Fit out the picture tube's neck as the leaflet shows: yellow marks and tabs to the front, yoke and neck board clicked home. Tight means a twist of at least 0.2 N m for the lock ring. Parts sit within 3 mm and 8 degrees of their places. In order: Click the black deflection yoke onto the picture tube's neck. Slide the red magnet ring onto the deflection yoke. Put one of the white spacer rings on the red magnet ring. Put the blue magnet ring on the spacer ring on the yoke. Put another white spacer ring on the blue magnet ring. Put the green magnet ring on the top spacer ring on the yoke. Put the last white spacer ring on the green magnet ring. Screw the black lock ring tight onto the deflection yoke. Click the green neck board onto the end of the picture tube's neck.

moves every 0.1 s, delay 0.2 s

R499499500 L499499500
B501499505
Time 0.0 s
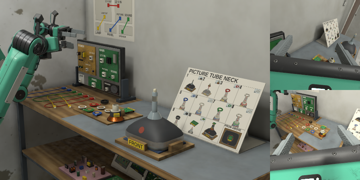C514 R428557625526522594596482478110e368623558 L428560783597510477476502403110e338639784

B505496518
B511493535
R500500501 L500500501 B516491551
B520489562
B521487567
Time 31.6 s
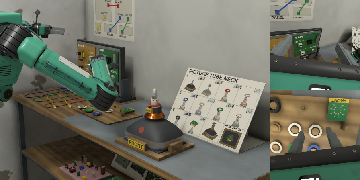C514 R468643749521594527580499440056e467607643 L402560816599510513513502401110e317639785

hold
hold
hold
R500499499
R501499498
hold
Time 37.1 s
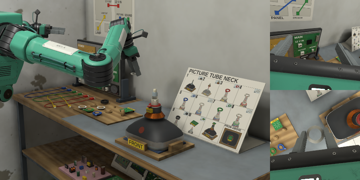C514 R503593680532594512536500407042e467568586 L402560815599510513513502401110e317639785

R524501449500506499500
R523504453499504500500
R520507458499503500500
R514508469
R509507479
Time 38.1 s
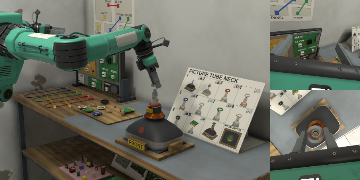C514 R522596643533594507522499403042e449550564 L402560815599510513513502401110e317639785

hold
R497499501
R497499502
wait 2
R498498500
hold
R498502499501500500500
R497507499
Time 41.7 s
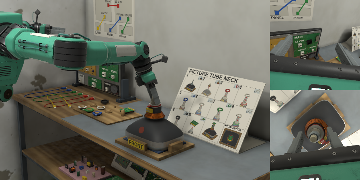C514 R521611643533594508522500403058e449550563 L402560815599510513513502401110e317639785

R482473516500499500500
R472486526500497500500
R465498533500496500500
R461507537499495500500
R460511538500493501500
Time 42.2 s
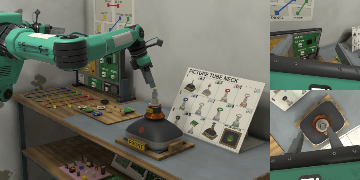C514 R515597649533594509524500403058e450551564 L402560815599510513513502401110e317639785

R461513538500492501500
R462514540500492501500
R463513541500492500500
R465513542500492500500e522529533
R465513543500492501500
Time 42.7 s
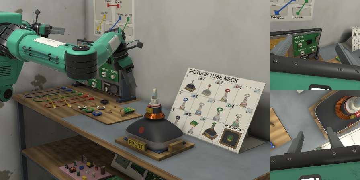C514 R495603669531594512536500407058e458561572 L402560815599510513513502401110e317639785

R467513544500492501500
R469513544500492500500
R470513545500492500500
R472512546500492500500
R474513547500493501500
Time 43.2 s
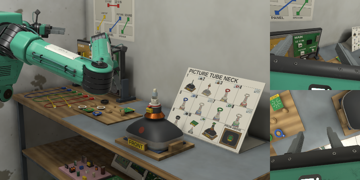C514 R478610691529594516549500413058e468578592 L402560816599510513513502401110e317639785

R475514549500492501500
R477515547500492500500
R478520545500492500500
R478526542500493500500
R481533537501494500500
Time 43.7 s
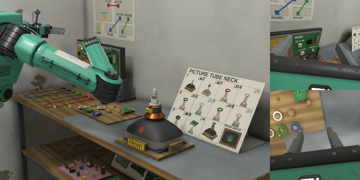C514 R465618716525595519560500420058e473592620 L402560816599510513513502401110e317639785

R483538532501495500500
R486540524501496500500
R489538517
R493531510500499500500
R496521506
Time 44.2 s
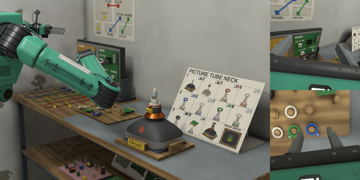C514 R456636735523595521568500427058e470603636 L402560816599510513513502401110e317639785

R498510502
hold
hold
hold
hold
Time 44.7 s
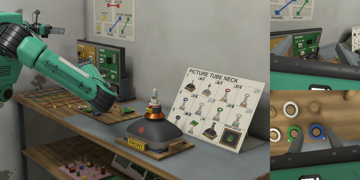C514 R454646738523595521569500428058e467607638 L402560816599510513513502401110e317639785

hold
R500500498
R501500498e502496498
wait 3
R499506499
R499514499
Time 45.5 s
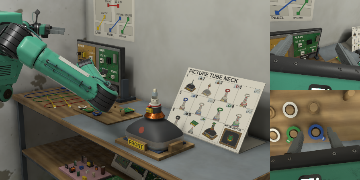C514 R454646738523595522569500428058e467606638 L402560816599510513513502401110e317639784

R499519499
R499519500
R499516499
R499510499
R499504499
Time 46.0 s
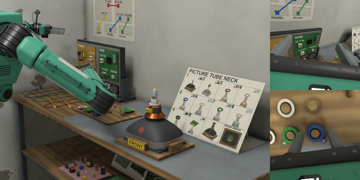C514 R454653738523595521569500428058e466609637 L402560816599510513513502401110e317639784

hold
hold
R500499500501500500460
R500499500501500500460
R500499499500500500460
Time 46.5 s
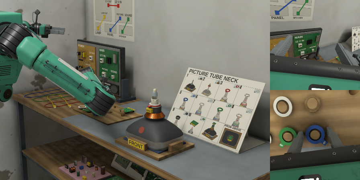C514 R454656738523595521569500428058e465610636 L402560816599510513513502401110e317639784

R499499499500500500490
R499499499500500500490
R499499499500500500490
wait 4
R500494500
R500487500
R499477499
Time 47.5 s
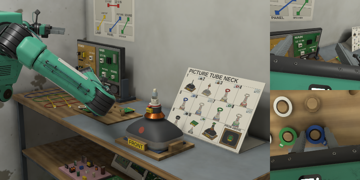C514 R454656738523595522569500428046e465610636 L402560816599510513513502401110e317639784

R499468499
R500456498500502500500
R502448496500504500500
R505445492500505500500
R509445487499507500500e514477504
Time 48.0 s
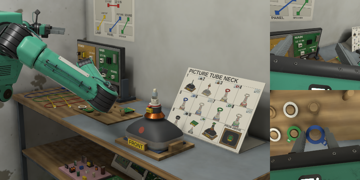C514 R454642738523595522568500427046e468606638 L402560816599510513513502401110e317639784

R513449480499509500500e519465494
R518453474500510500500e521455483
R522458467500510500500e517455472
R525464463499510500500e512458465
R527469460499510500500e507462458
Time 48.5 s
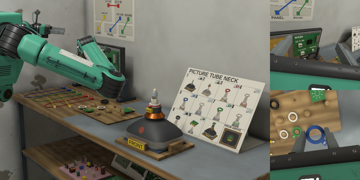C514 R460615730526595519558500418046e476590636 L402560816599510513513502401110e317639785

R529473458500510500500e500471456
R531478456500510500500e495478453
R531481455500510500500e491482454
R532485454500510500500
R532487454500510500500
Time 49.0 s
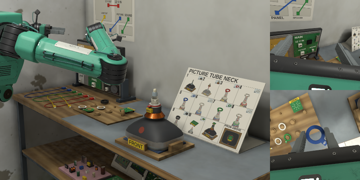C514 R476599707529595513541500409046e477571609 L402560816599510513513502401110e317639785

R532490454499510500500
R532491454499510500500
R532492453500511500500
R532493453500510499500
R532495454500510499500
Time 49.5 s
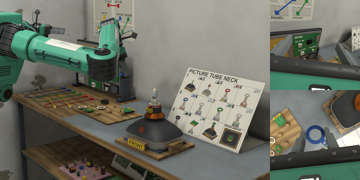C514 R492594685530595508526500403046e470564591 L402560816599510513513502401110e317639785

R532497453499509500500
R531499454499508500500
R531501455500507499500
R529504457500505499500
R525507462
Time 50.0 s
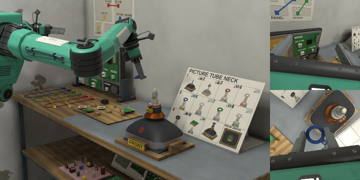C514 R509592661531595503509500400046e459557574 L402560815599510513513502401110e317639784

R519508472500501500500
R513507481
R505503490
R500500497
hold
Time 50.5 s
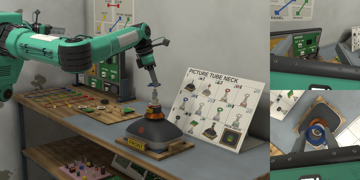C514 R522596643531595502504500400046e452552566 L402560815599510513513502401110e317639785

hold
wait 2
R498498501
R497498502
hold
hold
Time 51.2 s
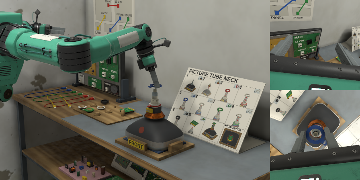C514 R522596643531595502504500400046e452552566 L402560815599510513513502401110e317639785

hold
R497503500
R496508500
R496515500
R498519500
R498521500
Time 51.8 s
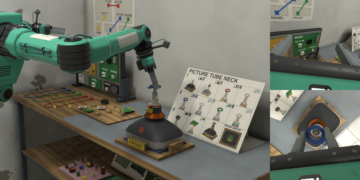C514 R521598643531595501504500400046e452552566 L402560815599510513513502401110e317639785

R499519500
R498515500
R498511500
R499507501
R499506500
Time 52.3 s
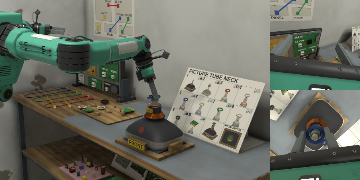C514 R521609643531595501504500400046e451553565 L402560815599510513513502401110e317639785

R498506500
R498506500
R498506501
R498506501
hold
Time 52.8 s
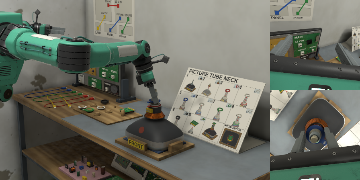C514 R521613643532595501504500400046e451553566 L402560815599510513513502401110e317639785

hold
hold
R498499501500500500510
hold
hold
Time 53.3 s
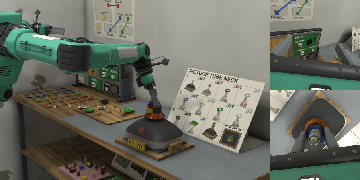C514 R521614643532595501504500400046e452553566 L402560815599510513513502401110e317639785

hold
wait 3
R499490500
R499480500
R498468500
R497461502
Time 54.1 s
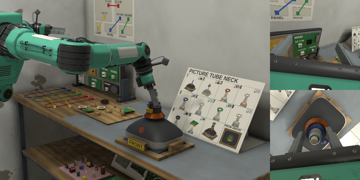C514 R521613643531595501504500400056e452553566 L402560815599510513513502401110e317639785

R493464511500499500500
R487473523500498500500
R480486536500496500500
R476498545500494499500
R473507549500492499500
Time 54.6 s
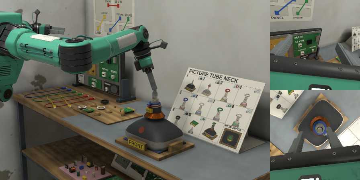C514 R518596649531595502506500400056e455555569 L402560815599510513513502401110e317639785

R473510548500490500500e521516526
R472511549500488500500
R472510549500487500500
R471512550500486500500
R473511548500487499500
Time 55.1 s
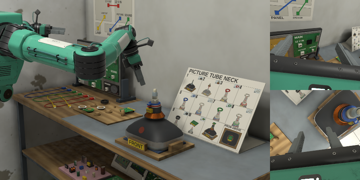C514 R506600672532595506520500402056e464562580 L402560815599510513513502401110e317639785

R472512549501487499500
R472511549501487500500
R473511549500487500500
R473511550500487500500e514516545
R472512550501487500500e511514545
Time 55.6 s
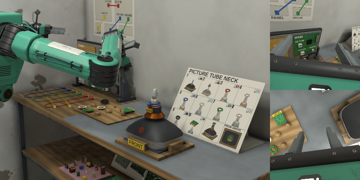C514 R492607698530594514543500410056e473573599 L402560816599510513513502401110e317639785

R473511548501487499500
R473512547501487499500
R473513547501487500500
R473516547500487500500
R473518547500487499500
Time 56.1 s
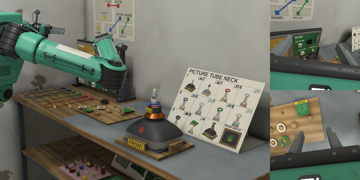C514 R478614724526594521563500422056e478581622 L402560816599510513513502401110e317639784

R474521546501488499500
R475525544501488500500
R477530539501490500500
R479534535501492500500
R484537529501494500500
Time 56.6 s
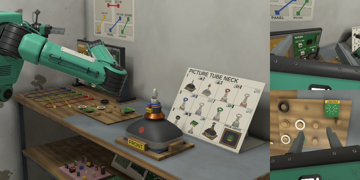C514 R465625748521594526579500439056e476589645 L402560816599510513513502401110e317639784

R488536522
R492530513501499500500
R495521506
R498511502
hold
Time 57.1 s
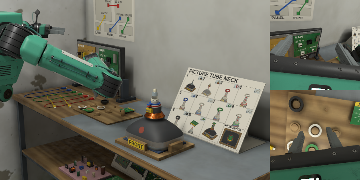C514 R457643762518594528584500446056e471598657 L402560816599510513513502401110e317639784

hold
hold
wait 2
R501499498
hold
R500499498
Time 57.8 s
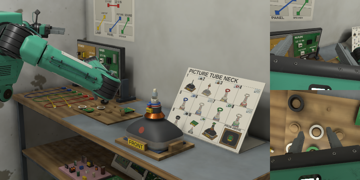C514 R456646763518594529584500446056e470599657 L402560816599510513513502401110e317639784

hold
hold
R500507499
R500515500
R499519500e498504501
R499518500e498504501
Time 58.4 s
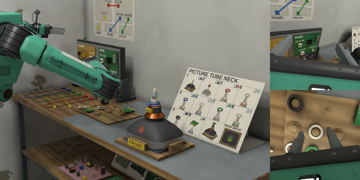C514 R457647763518594529584500446056e470600657 L402560816599510513513502401110e317639784

R500515499
R500509499
R500504499
hold
hold
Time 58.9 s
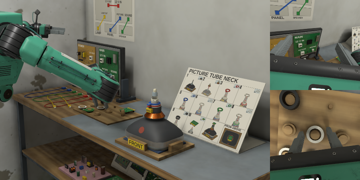C514 R457656763518594529584500446056e468602656 L402560816599510513513502401110e317639785

R499499499500500500460
R499499499500500500460
R499499499500500500460
R500499499500500500490
R500499499500500500490
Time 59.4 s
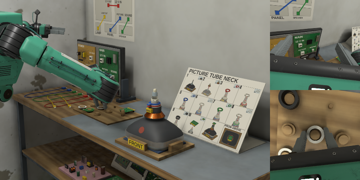C514 R456656763518594529584500446043e468602656 L402560816599510513513502401110e317639785

R500499499500500499490
hold
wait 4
R499494499
R499488499
R500479499
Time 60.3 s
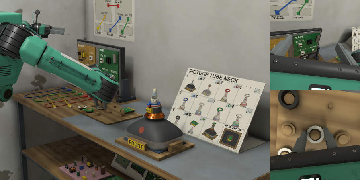C514 R457656763519594529584500446043e468602657 L402560816599510513513502401110e317639785

R500470499
R500458499500501500500
R501451497500502501500
R503446493500504500500
R506447487500506500500
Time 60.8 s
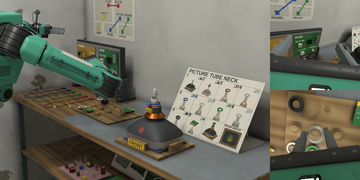C514 R457641763519594529584500446043e471598657 L402560816599510513513502401110e317639785

R510450480499507500500
R514452474499508500500
R517458468500509500500
R519463463500510500500
R522469458500510500500
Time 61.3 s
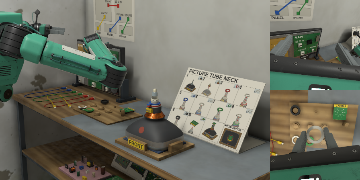C514 R462615754522594526577500436043e476587654 L402560816599510513513502401110e317639785

R523474455499509500500
R524479454499509500500
R525482453500510500500
R526485451500510500500
R526488451500509500500
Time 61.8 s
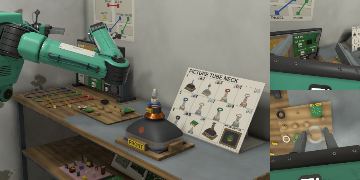C514 R475600729527594522563500423043e480578631 L402560816599510513513502401110e317639785

R525491451500509500500
R525493451499509500500
R526492451499510500500
R525492451500510500500
R525493451500509500500e483484454
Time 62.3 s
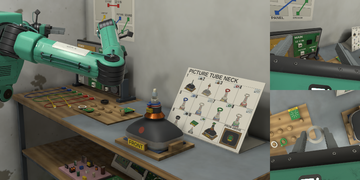C514 R489595703530594517549500413043e476572606 L402560816599510513513502401110e317639785

R526493450500509500500e481482456
R526493450499509500500e481482462
R525495451499509500500
R525496451500509500500
R526498451500509500500
